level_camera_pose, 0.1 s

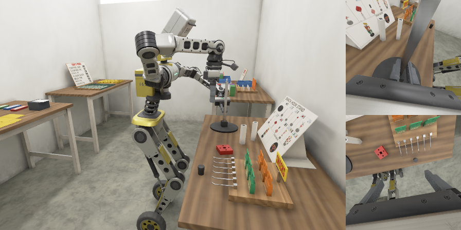R 177 207 898, 0 100 0, -21 0 -98, 110. L 366 430 1403, 1 50 -87, -100 0 -1, 15. Base. Camera 1277, 0 31 95, 100 1 0
R544552474500600500479500402110 L592607601501550413400500499015 B500500500

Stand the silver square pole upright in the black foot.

L591607601501550413400500499000
